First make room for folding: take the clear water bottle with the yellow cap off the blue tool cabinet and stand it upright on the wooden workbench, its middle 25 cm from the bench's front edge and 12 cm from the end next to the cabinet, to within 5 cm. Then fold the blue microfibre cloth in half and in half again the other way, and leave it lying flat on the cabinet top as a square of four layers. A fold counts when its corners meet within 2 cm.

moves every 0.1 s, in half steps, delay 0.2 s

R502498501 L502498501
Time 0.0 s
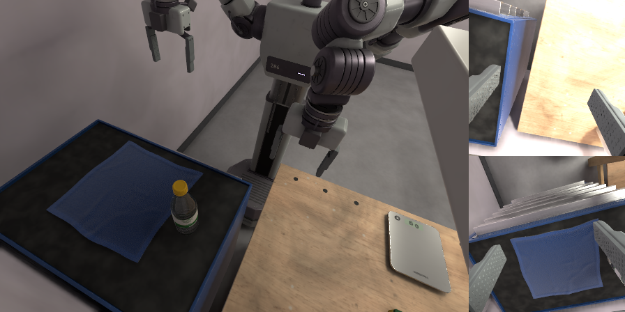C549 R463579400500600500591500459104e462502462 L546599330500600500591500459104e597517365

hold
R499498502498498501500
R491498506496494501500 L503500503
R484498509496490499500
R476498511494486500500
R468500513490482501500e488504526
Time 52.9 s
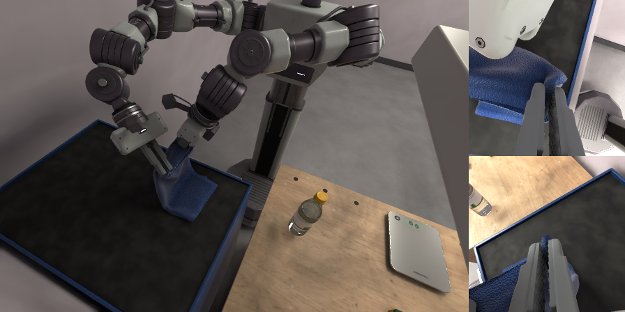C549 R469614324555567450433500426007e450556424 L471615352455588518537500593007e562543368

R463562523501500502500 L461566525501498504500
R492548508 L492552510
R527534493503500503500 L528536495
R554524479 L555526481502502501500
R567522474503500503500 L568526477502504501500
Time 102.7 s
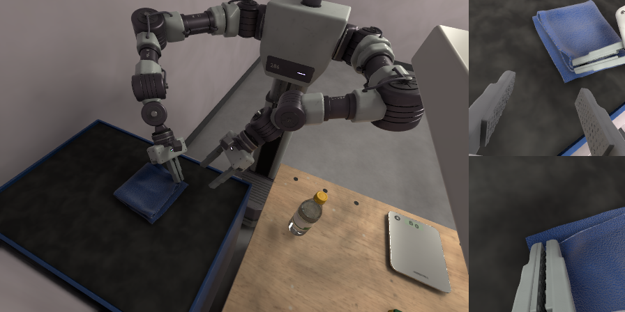C549 R468650343533577446442472424003e439570440 L490633340432567470460500592070e596562348

hold
hold
hold
hold
R496494501503498489500 L486514502505488497487
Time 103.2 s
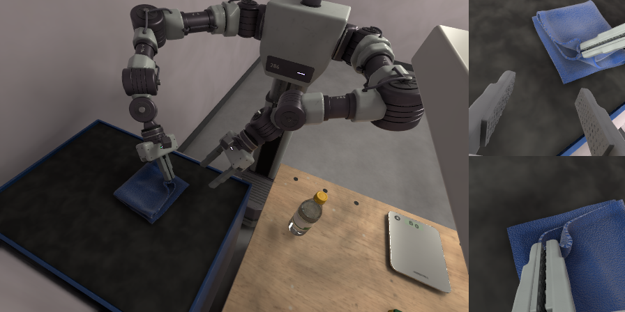C549 R463647342533577446442472424003e439569440 L490633340432567470460500592070e596562348

R489492499508498475500 L468528503510476491474
R483490498510498468500 L454538504511470489500
R482490501510498468500 L453538502512470491469
R484486502510496468500 L459538503512470491500
R490486501509496471500 L466536503512472491483
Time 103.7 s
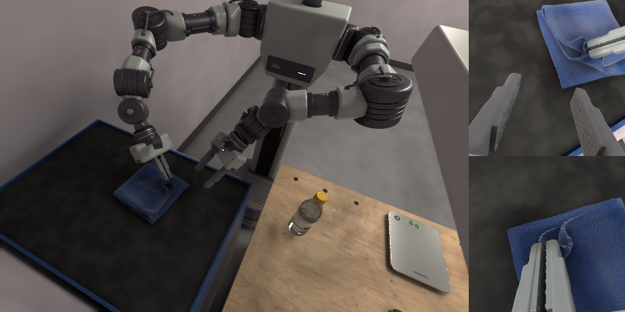C549 R461646341546574450439485422003e441571437 L483639340441573465446497584049e580565353

R498488501505498480500 L470534504509478494500
L476536504505488497500
L480536503499494498500
R503498503 L483536505
L488528503
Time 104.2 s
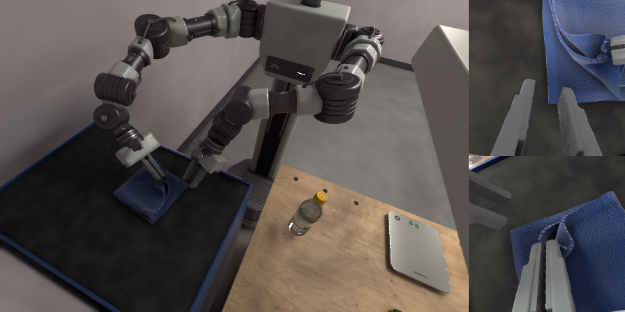C549 R458644341559567455439500420003e443573432 L474649341452579461431494573027e565571361

L499522502500500500497
R504498501502500499500 L502514501
L502510501501500502490
L501506504
L499504504500500500490
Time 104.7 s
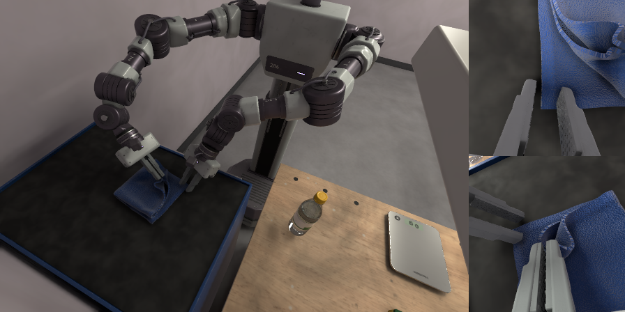C549 R458644341559567455439500420003e444573432 L471655341453579460431495572024e563575363

L496504507
L496504507499500498494
L496504507
L498504507
L500502506
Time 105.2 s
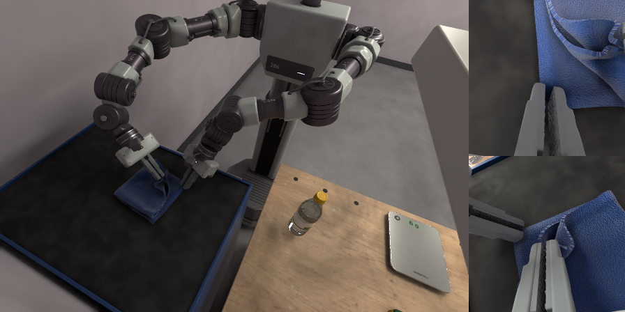C549 R458644341559567455439500421003e444573431 L470656342453578460431495572004e561576364

L502500506502502501500
L499494504506502507500
L497486503509500512500
L488476503512500515500e512496491
R505496503 L479468506512500515500
